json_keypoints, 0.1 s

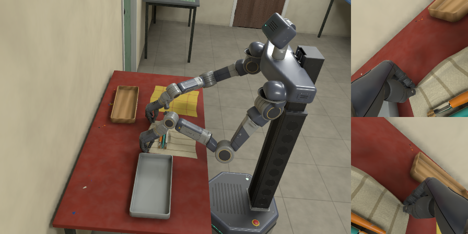R 623 -67 16, -1 0 -100, 100 -3 -1, 0, tips 14 38 126, 20 50 125, 4 49 126, -12 47 121, -27 49 110. L 625 165 16, -1 0 -100, -100 2 1, 0, tips 14 -39 125, 20 -51 126, 2 -48 126, -13 -47 122, -27 -49 109. Base. Camera 520 1377 1135, -2 -80 -60, -100 -4 8
{"right": {"points": [624.4, -67.4, 135.9, 613.0, -66.9, 16.0, 633.0, -67.4, 15.8], "thumb": [14.4, 38.2, 125.8], "index": [20.4, 49.8, 125.4], "middle": [4.1, 49.0, 126.0], "ring": [-12.4, 46.9, 121.4], "little": [-27.3, 49.4, 109.5]}, "left": {"points": [625.7, 165.5, 135.6, 614.8, 165.5, 15.7, 634.8, 165.0, 15.6], "thumb": [13.8, -38.8, 125.2], "index": [19.5, -51.1, 125.8], "middle": [2.0, -47.6, 125.6], "ring": [-12.8, -47.3, 121.9], "little": [-27.2, -49.0, 108.8]}, "base": [0.0, 0.0, 0.000]}

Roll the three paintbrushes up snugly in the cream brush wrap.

{"right": {"points": [616.2, -67.3, 146.8, 607.6, -67.5, 26.7, 628.1, -68.0, 27.0], "thumb": [17.8, 69.6, 112.0], "index": [19.3, 33.6, 118.6], "middle": [4.8, 40.8, 121.3], "ring": [-12.4, 47.4, 121.1], "little": [-27.2, 49.4, 109.5]}, "left": {"points": [618.4, 165.8, 147.5, 610.6, 166.1, 27.4, 630.5, 165.6, 27.7], "thumb": [18.1, -68.1, 112.6], "index": [19.5, -33.3, 118.7], "middle": [4.3, -40.0, 121.7], "little": [-27.0, -48.9, 108.7]}, "base": [0.1, 0.1, 0.000]}
